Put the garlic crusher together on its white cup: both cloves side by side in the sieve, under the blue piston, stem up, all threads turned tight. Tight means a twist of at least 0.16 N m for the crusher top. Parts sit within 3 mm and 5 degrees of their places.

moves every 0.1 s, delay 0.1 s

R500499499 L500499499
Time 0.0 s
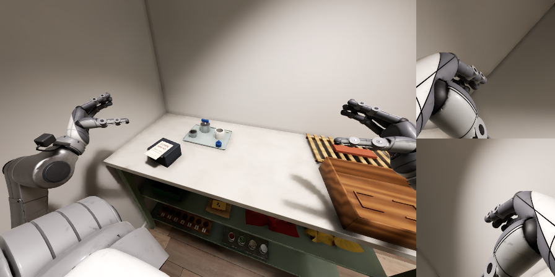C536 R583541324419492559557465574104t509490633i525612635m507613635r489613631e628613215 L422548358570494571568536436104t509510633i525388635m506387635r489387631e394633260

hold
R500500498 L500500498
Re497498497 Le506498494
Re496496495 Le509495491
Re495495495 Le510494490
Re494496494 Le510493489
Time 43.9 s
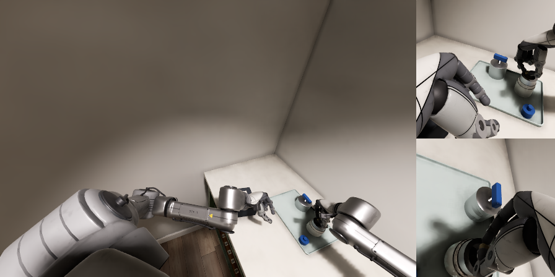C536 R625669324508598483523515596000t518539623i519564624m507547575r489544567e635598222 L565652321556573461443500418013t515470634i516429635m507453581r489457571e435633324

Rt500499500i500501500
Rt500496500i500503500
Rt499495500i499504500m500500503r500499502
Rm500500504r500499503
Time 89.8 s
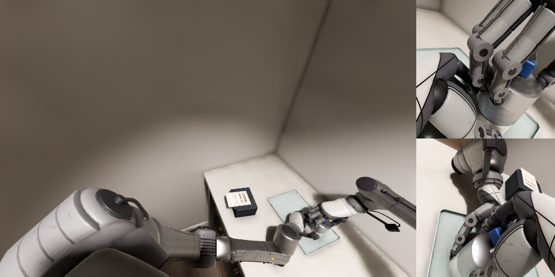C536 R624666319501600499405501532051t513514634i525578635m507586635r488579631e636585234 L623682322583554486484500401033t513484634i517418635m507452568r489454560e491643291

R496499502501553500500t503537491e516494458
R497499502502546500500t503537491r500495500
R497499502502541500500t502537491m500488498e505504473
R496499502501540500500t502537491e495530472
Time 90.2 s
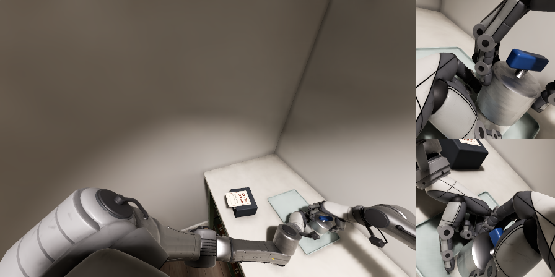C536 R623666320500600499450501586051t513514634i525578635m506586635r488579631e641584218 L623681322583554486484500401033t513485634i517418635m507452568r489454560e492643291

R496499503501542500500t502537491r501494499e483554473
R498499503501545499500t502537491e474562480
R500499503500550499500t502538491
R500499503500555499500t502538491r500494499 Lt508463491
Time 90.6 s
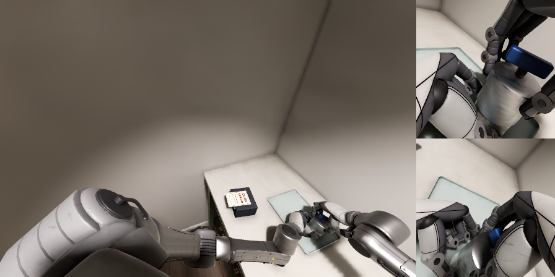C536 R623666322499600500516501599051t513514634i525578635m507586635r489579631e631607210 L623681322583554486484500401033t513485634i517418635m507452568r489454560e491643291

R500499503500557498500t502537491
R501499503499558498500t502537491
R502499502499558499500t502537491 Lt508463491
R502500500499559499500t502537491e459520549 Lt509463491
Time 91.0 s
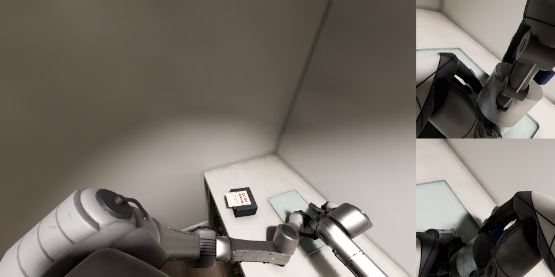C536 R625666323499600501585501552052t513514634i525577635m507586635r489579631e615625221 L623681322583554486484500401034t513485634i518418635m507452568r489454560e492643291

R502499499499559499500t502538491 Lt509463491
R502499498498555499500t502537491 Lt509462491
R499499498498536499500t502538491i498481495 Lt508463491
Rt502537490i498482495 Lt509463491
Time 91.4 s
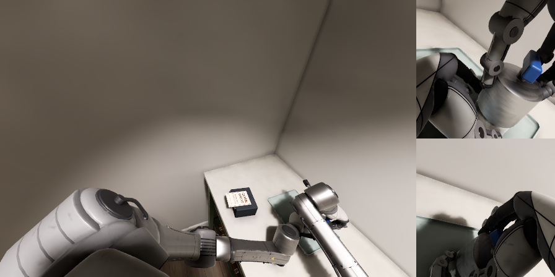C536 R627666323499600501599501484051t513514634i525577635m507585635r489580631e602629236 L623682321583554486483500401034t513485634i518418635m507452568r489454560e492643291

Rt502537490 Lt509463491i502533490
Rt502537490 Lt509462491
R498499499500502500500t501537491 Lt509463491
R499499499500511500500t501537491 Lt509462491i504532490
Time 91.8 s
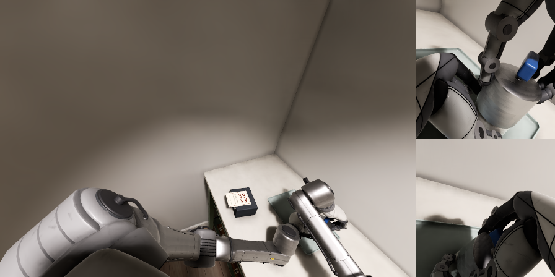C536 R626666323500600501598500478051t513514634i525577635m507586635r489580631e599629241 L623681321583554486483501401034t513486634i515419635m507452568r489454560e492643291

R499498498499519500500t501537491 Lt509462491
R498499498499515500500t501537491 Lt509462491
R497499499500507500500t501536491i498484496r500492498 Lt509462491
Rt501536491 Lt509462491
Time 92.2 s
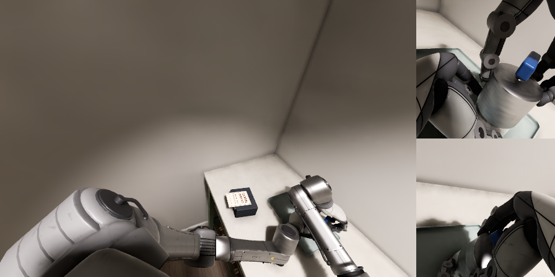C536 R627666322500600500592500461049t513515634i526575635m507585635r489581632e596628245 L623681321583554486483501402034t513486634i515420635m507452568r489454560e492643291

R498499498t501536491 Lt509462491
Rt501529494i497487497m499491498r500494499 Lt507469494i504525493
Rt500511499i499495499m500496499r500498500 Lt502488499i501510498
Rt500499500i500501500m500501500r500501500 Lt500501500i499500500
Li499499500
